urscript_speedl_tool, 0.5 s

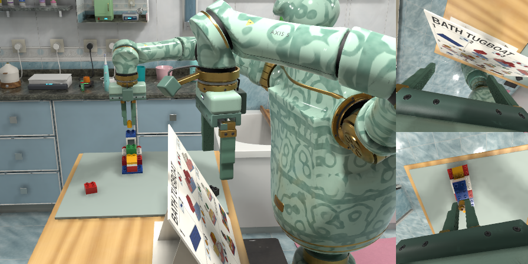R -215 466 1345, 0 100 0, 99 0 14, 14. L 32 305 696, 1 100 0, -22 1 98, 110. Base. Camera 619, 0 35 94, 100 0 0

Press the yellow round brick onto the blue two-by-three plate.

speedl(in_tool([0.004, -0.010, 0.024, 0.00, 0.00, 0.00]), a=5) # right
rq_move(239) # right
speedl(in_tool([0.000, 0.000, 0.000, 0.00, 0.00, 0.00]), a=5) # left
rq_move(0) # left
set_base([0.000, 0.000, 0.000])
